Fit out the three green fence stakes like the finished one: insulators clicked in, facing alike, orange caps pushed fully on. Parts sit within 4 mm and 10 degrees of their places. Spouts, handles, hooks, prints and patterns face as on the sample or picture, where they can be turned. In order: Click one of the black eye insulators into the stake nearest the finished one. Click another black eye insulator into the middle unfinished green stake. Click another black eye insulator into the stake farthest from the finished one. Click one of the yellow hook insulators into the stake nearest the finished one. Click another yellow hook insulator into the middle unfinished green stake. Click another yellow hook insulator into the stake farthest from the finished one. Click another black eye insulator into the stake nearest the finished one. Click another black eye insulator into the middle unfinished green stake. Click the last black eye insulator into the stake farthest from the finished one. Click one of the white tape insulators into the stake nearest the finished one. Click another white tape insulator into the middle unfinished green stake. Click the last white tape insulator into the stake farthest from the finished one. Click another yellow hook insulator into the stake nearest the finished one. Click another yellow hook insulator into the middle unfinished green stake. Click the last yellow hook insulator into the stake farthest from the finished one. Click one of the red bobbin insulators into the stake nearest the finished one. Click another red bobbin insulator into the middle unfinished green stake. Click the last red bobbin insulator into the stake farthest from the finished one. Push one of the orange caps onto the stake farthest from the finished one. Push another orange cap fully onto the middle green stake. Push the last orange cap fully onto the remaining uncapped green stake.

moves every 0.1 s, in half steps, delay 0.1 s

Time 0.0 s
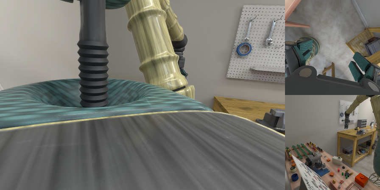C517 R550545473499600500593501537112e487443380

hold
R500494500
R500484500e500484500
R499468498e500466500
R499456498e500456500
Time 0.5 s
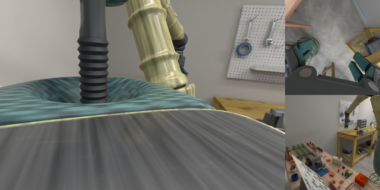C517 R550544473499600500593501537112e487442379

R499446498e501456496
R500450500e499458498
R500456500e500458500
R498458501e500458500
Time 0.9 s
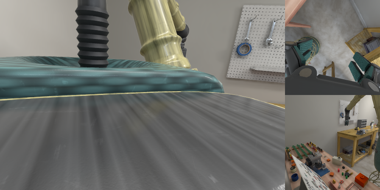C517 R550533473499600500593501537112e487433379

R498460501e500458500
R499460498e500458500
R499458498e500458500
R500460500e500460500
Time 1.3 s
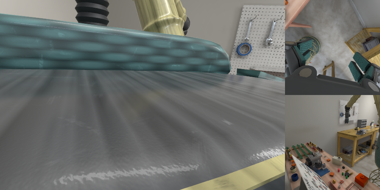C517 R550523473499600500593501537112e488424379

R500470500e499462504
R499486498e499476504
hold
hold
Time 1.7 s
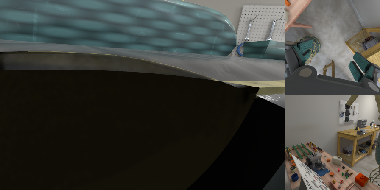C517 R550518473499600500593501537112e487416379

hold
hold
hold
R498500501
R498504501500502500500
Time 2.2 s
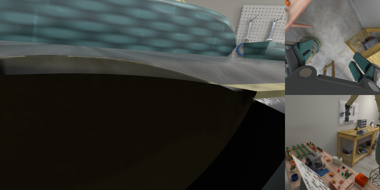C517 R550518473499600500593501537112e487416379

R496510499499506498500e503498503
R494516500497508499500e505498503
R491522499497510499500e506500506
R489530498497514497500e506500506
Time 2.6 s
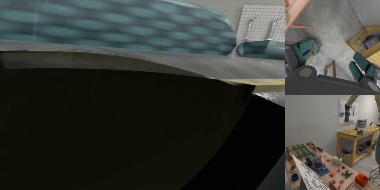C517 R549520473500600499594500534112e488416380

R487536498497518497500e507500508
R482540496497520497500e510500509
R480546496496520495500e511500509
R477548495496522495500e511500509
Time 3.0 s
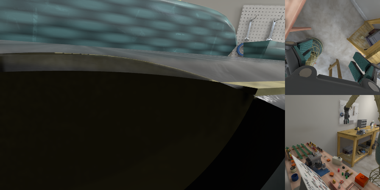C517 R546528473502600496598499522112e489416382

R475552494498524494500e512500511
R472554491498526494500e514498510
R469556489498528494500e515500512
R465558489500530494500e515500512
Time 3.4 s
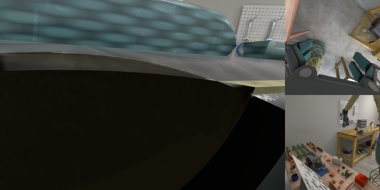C517 R542538472505600493600495506112e492416384

R462558487502528493500e516500511
R459556486502528493500e519498513
R456556483503530495500e520500514
R454556482503530497500e518500515
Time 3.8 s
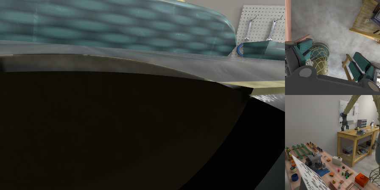C517 R533552469509599491598489482112e495417387

R453554480503528497500e520500514
R451552479505528496500e521500512
R448548477506528498500e521500512
R448544477506528500500e521500512
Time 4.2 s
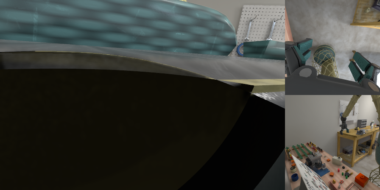C517 R523564465511599492591486460112e498417391

R447542476507528502500e521500512
R447540474507526502500e521500512
R447534476507524502500e521500512
R449530475506522504500e518500511
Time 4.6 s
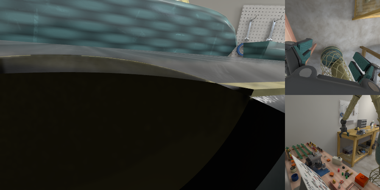C517 R511574459510599494581489442112e501417393

R452526476506522506500e518500509
R454522476506522506500e520500508
R456518477504518505500e518500509
R461516477504516505500e516500509
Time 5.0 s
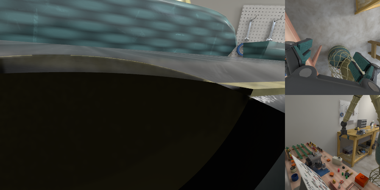C517 R500580454506600497570494429112e504418395

R465514478503514508500e516500509
R468510481502512506500e515500508
R474508486501512504500e513500506
R479506488501510504500e510500505
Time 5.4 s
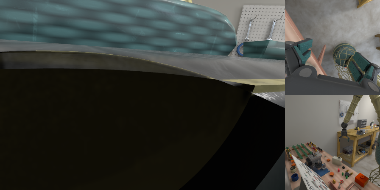C517 R492583449503600499562498421112e506418397

R486504490501506504500
R489502493
R495500497501502502500
hold
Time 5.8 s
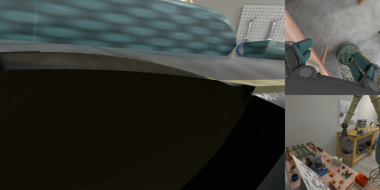C517 R489584447500600500557500418112e507418397

R500500500
hold
hold
B500500497
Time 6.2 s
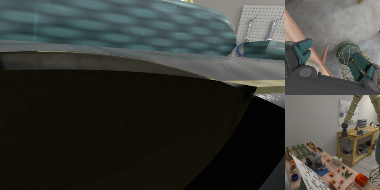C517 R489584447500600500557500418112e507418397

B500500489
B500500478
B500500466
R504500499 B500500455
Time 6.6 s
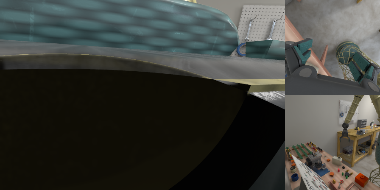C517 R493584447500600500554500416112e510418396

B500500446
B500500438
R502498499 B500500431
B500500426
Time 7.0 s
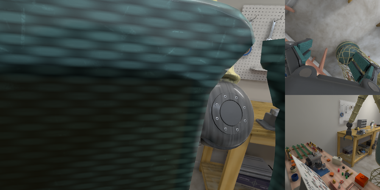C517 R521584444500600500538500407112e525418392

B500500423
B500500422
B500500423
B500500426
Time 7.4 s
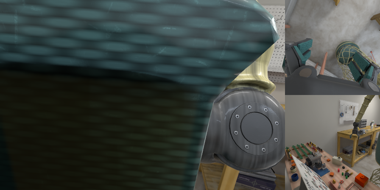C517 R553584432500600500515500401112e545418381

B500500431
B500500437
R498500501 B500500445
B500500454
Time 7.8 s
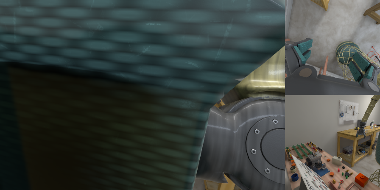C517 R579584416500600500495500400112e561418367

B500500465
R496500501 B500500476
B500500487
R497500503 B502500496
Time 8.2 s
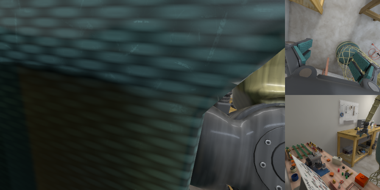C517 R589584407500600500486500401112e568418358

B507500500
B514500501
B522500501
B529500501
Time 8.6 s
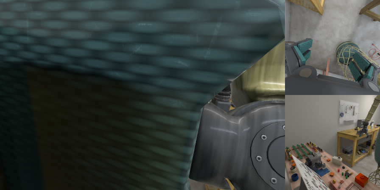C517 R590584411500600500485500401112e569418361

R501500502 B535500500
B541500500
B547500500
B553500500
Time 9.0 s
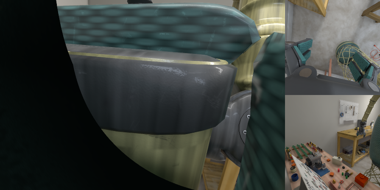C517 R596584426500600500485500401112e574418375

B558500500
B562500500
B565500500
B568500500
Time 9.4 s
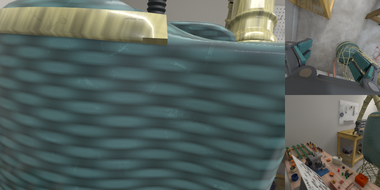C517 R604584447500600500485500401112e583418398

B569500500
B571500500
B572500500
B572500500
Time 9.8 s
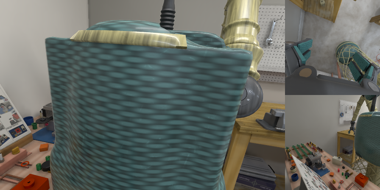C517 R616584478500600500485500401112e594418426

B570500500
B568500500
B566500500
B562500500
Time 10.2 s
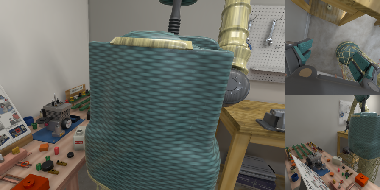C517 R627584507500600500485500401112e605418454

B558500500
B554500500
B549500500
B543500500
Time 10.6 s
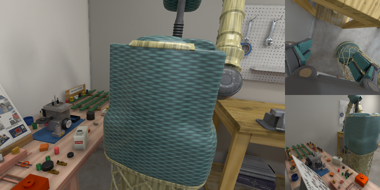C517 R636584530500600500485500401112e614418478

B537500500
B531500500
B523500500
B516500500
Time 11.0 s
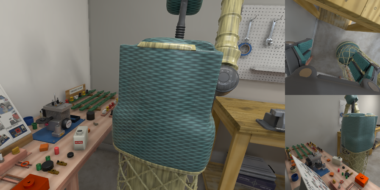C517 R641584544500600500485500401112e620418494

B509500500
B503500502
B500500506
B499500513
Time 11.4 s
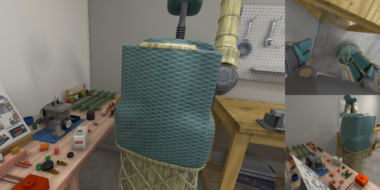C517 R642584548500600500486500401112e621418498

B500500520
B500500526
R497500503 B500500533
B499500540
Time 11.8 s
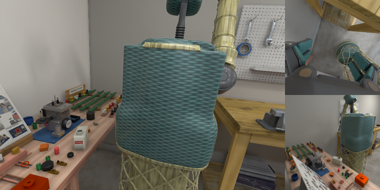C517 R635584554500600500492500400112e618418503

B500500546
B500500552
B500500557
R498500501500498500500 B500500562
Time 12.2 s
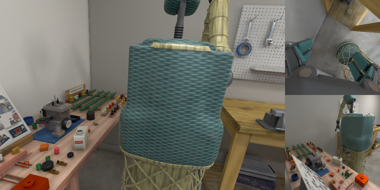C517 R617584567500600500507500400112e609418513

B500500567
B500500571
B500500574
B500500577
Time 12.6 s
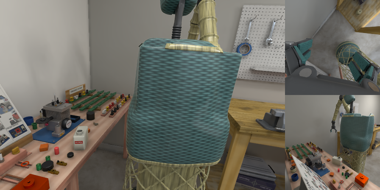C517 R589584579500600500528500404112e593418525

B500500580
B500500582
B500500584
B500500584
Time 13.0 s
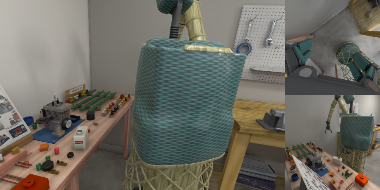C517 R554584587500600500550500414112e571418535

B500500584
B500500584
B500500583
B500500581
